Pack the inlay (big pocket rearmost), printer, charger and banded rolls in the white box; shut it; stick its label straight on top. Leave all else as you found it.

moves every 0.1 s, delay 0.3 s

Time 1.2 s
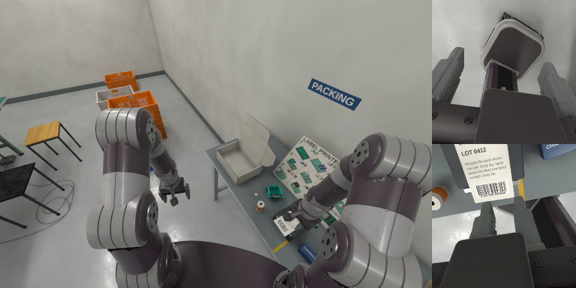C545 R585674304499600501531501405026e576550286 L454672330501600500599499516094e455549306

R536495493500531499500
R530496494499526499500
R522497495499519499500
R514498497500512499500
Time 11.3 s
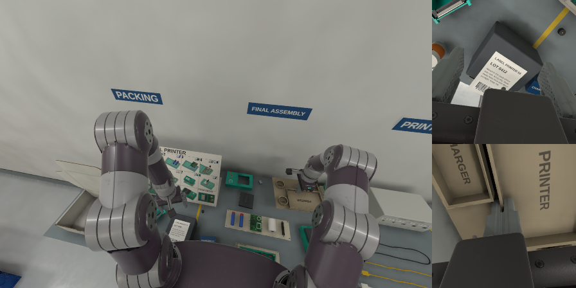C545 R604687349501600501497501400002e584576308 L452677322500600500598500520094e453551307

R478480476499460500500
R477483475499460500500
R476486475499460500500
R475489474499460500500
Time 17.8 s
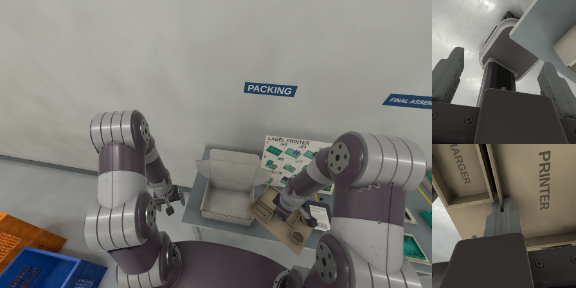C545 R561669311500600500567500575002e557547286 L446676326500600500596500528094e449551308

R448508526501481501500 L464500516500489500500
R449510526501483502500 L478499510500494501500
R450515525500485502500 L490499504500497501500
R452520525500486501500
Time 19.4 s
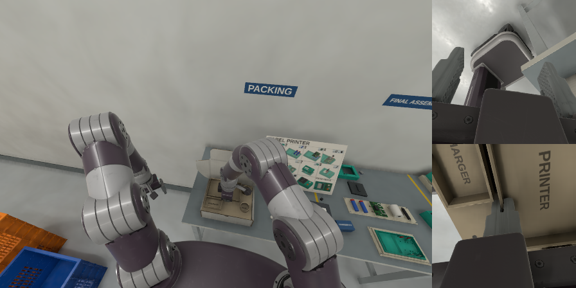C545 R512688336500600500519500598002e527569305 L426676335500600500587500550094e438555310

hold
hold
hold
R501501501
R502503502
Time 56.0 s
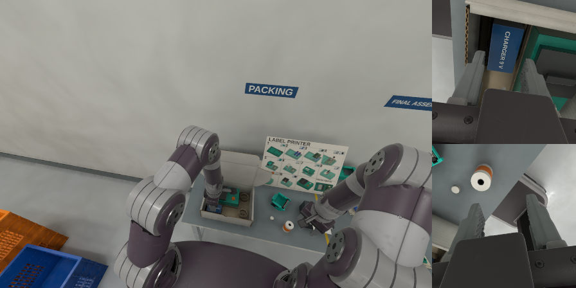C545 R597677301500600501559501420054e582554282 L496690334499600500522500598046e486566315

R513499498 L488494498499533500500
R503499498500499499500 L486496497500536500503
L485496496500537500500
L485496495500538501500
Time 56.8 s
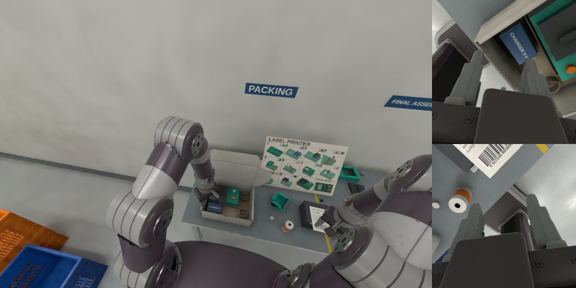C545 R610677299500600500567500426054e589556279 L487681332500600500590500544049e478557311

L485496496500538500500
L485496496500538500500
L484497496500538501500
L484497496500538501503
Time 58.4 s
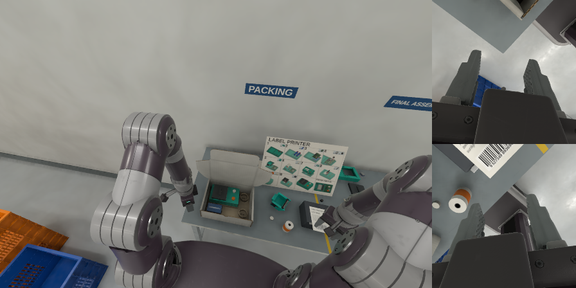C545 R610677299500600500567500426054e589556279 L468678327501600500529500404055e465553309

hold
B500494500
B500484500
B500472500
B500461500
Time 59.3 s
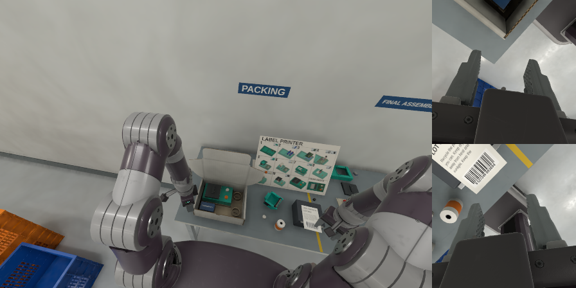C545 R611677299500600500567500426054e590556278 L469678327500600500529500404055e466553308

B499432500
B499433500
B500435500
B500439500
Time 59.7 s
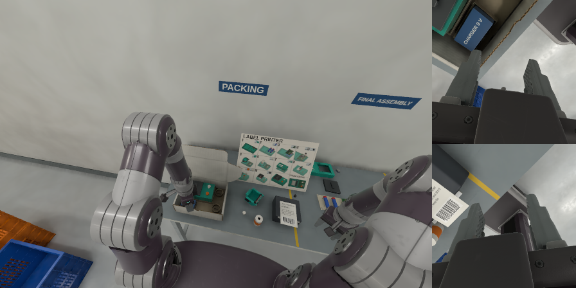C545 R610677299500600500567500426054e589556279 L468678327500600500529500404055e465553308

B500446500
B500454500
B500464500
B499475500
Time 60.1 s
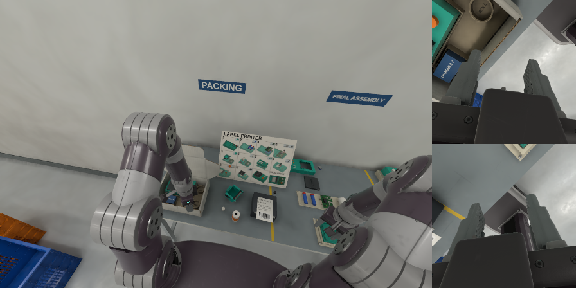C545 R610678299500600500567500426054e588556279 L467678328500600501529501404055e464553309

B499486500
hold
hold
hold
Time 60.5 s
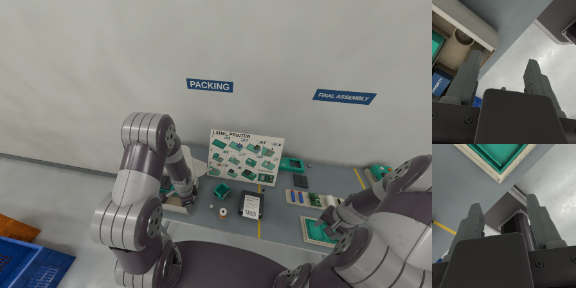C545 R609677299500600500567500426054e587556279 L467678328500600501529501404055e463553309

hold
hold
hold
hold
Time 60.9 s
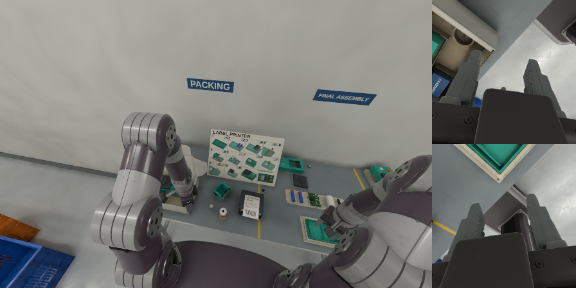C545 R610677299500600500567500426054e590556279 L468678327500600500529500404055e466553309

hold
R506499498500502499500 L504500499500502500500
R515500497501504499500 L512500498500506500500
R529501496502507499500 L526501497500511500500
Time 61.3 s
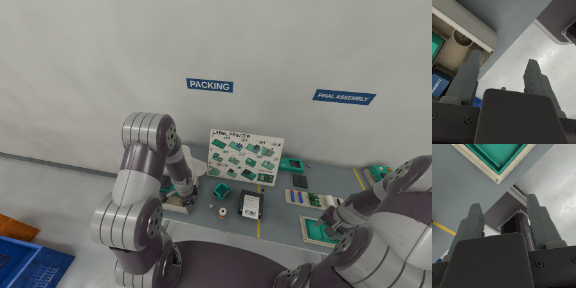C545 R610677299500600500567500426054e589556279 L468678327500600500529500404055e465553309

R542501494502510498500 L538503496500515500500
R552502493502511497500 L548505495500519500500
R555502492502511496500 L553508494500521499500
R556503492501510496500 L551512494500520499500
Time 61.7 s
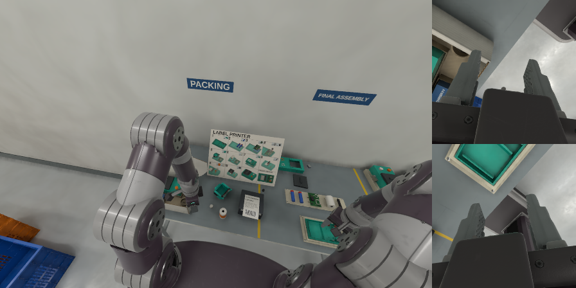C545 R622678298502600502559501419054e595559277 L478679327500600500515500401055e473554308

R556503492501509496500 L545516495500516499500
R555505492502508495500 L533514497500511499500
R554508492502508495500 L520510498500507499500
R551511493501507495500 L509505498
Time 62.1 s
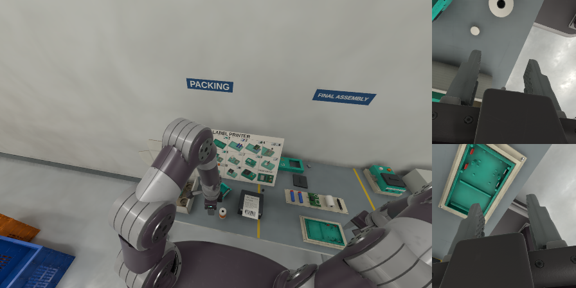C545 R645680295506600504547500412054e605566273 L498684325499600500487500401055e487559308

R545512494501505496500
R533509495501504497500 L499500499500500499500
R520506497501502497500
R509502498
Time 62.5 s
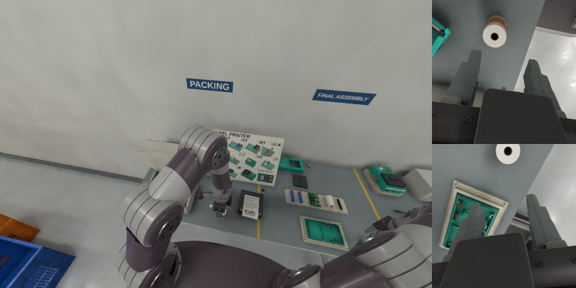C545 R666685293512599505538500407054e615577271 L504687324500600500481500402055e492562308

hold
hold
hold
hold
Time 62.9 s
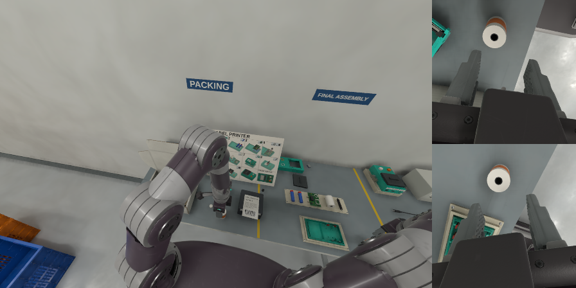C545 R672687292514599506536500407054e618581270 L504687324500600500481500402055e491562308

hold
R499498500
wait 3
R500505501 L501505502
R503512503 L503511504
R506521506 L506520507
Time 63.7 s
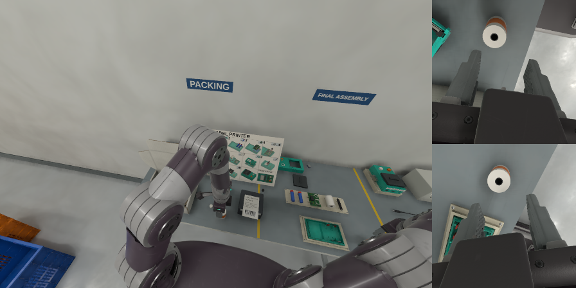C545 R672686292514599506536500407054e617581270 L504687324500600500481500402055e491562308

R508528507 L507526509
R506528505 L505526506
R504523503 L502522502
R501517501 L499518500
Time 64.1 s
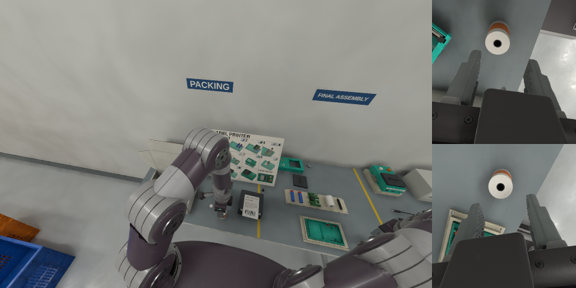C545 R674693294514599505536500407054e621590272 L506693327500600500481500402055e495570313

R500512500 L498514499
R500506500 L498508499
R500502499500500500497 L499502500500501500497
hold
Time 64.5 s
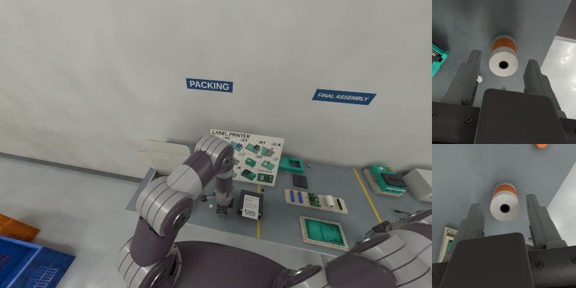C545 R676703296514599505536500407054e622598273 L507703328500600500481500402055e497577316

R499498499500500500497 L499499499500500500497
hold
R499498500500500500497 L499499499500500500497
hold
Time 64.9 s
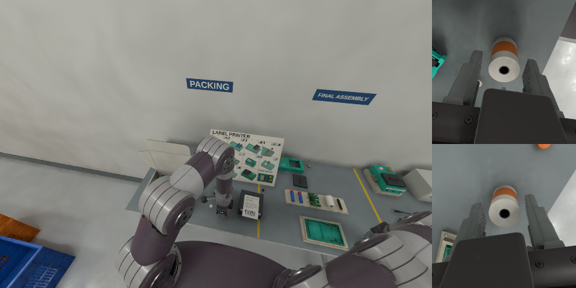C545 R676705296514599505536500407049e622599273 L507704328500600500480500402049e498578316

R499499499500500499497 L499499499500500500497
hold
R499498499500500500497 L499499499500500499497
hold
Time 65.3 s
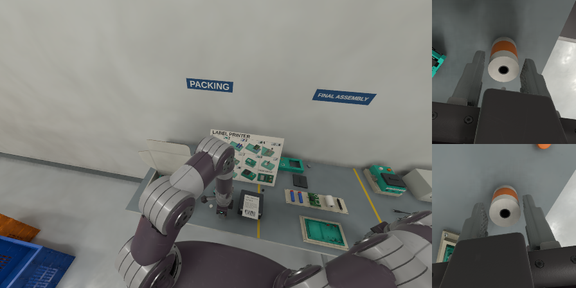C545 R676704296514599505536500407043e622599273 L507704328500600500481500402043e498578316

R499499500500500500497 L499500500500500500497
hold
R499499499500499500497 L499499499500500500497
L499499499
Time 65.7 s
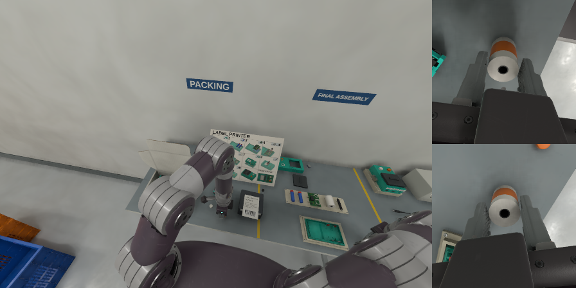C545 R676704296514599505536500407037e622599273 L507704328500600500481500402037e498578316

R498498499500500500497 L499499499500500500497
hold
L499499499500500500497
hold
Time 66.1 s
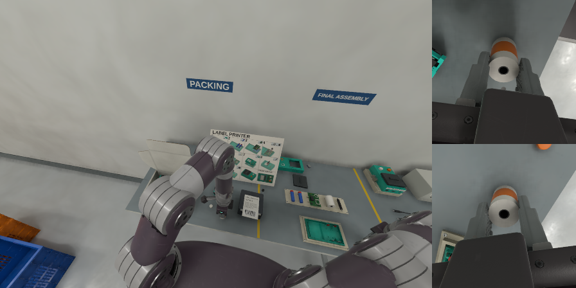C545 R676705296514599505537500407035e622599273 L507704328500600500481500402035e498578316

hold
R499491499 L499492500
R499480499 L499483500
R499464499 L499468499
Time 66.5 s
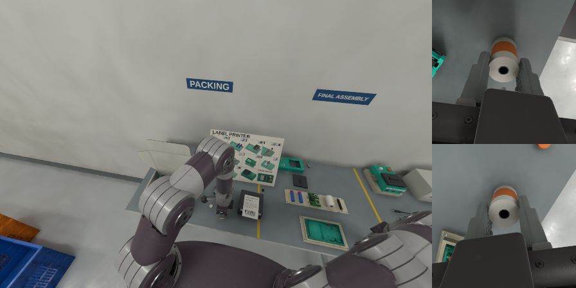C545 R676705296514599505537500407035e622599273 L507704328500600500481500402035e498578316

R497452499 L497457498
R486448501 L492451499500497500500
R473452503500499501500 L484452500500494500500
R457466505500498502500 L468461501500487500500
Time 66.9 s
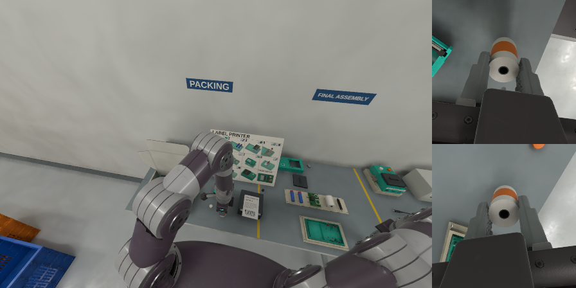C545 R676689296514599505537500407035e620588272 L506689328500600500481500402035e494567311

R445479506499497503500 L454473502500481500500
R439487507499496503500 L445483502499476500500
R438489507499495503500 L443488502499474500500
R438491507499494503500 L442491502500472501500
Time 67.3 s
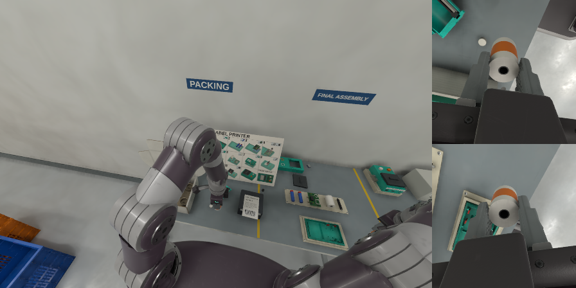C545 R657676298512599505540500408035e609570273 L493675329501600500502500400035e481553305

R437493507499493503500 L441493502500471501500
R437495507499492503500 L442495502500471501500
R437496507499491503500 L444496502500471501500
R437496507499490503500 L452497501500475501500
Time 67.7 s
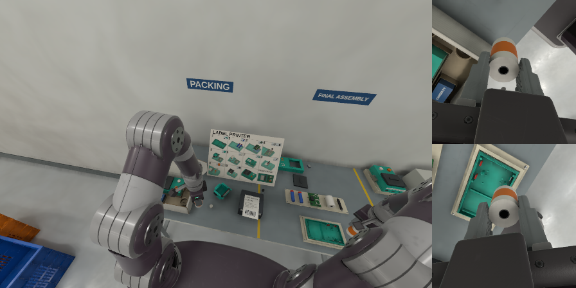C545 R635673301509599505547500412035e597559275 L472671330501600500537500407035e466549304

R437496507499489503500 L461498500500480501500
R437497506498487503500 L473498500500486501500
R437498506498485503500 L483499500500492501500
R438499507498483503500 L491499500500496501500
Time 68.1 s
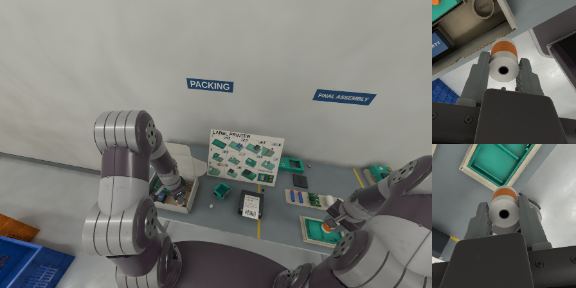C545 R610671304506600504559500419035e584552277 L453670331501600500567499426035e455548304

R438499507498482503500
R441498506498481503500
R446498505499481503500
R460498503499486502500
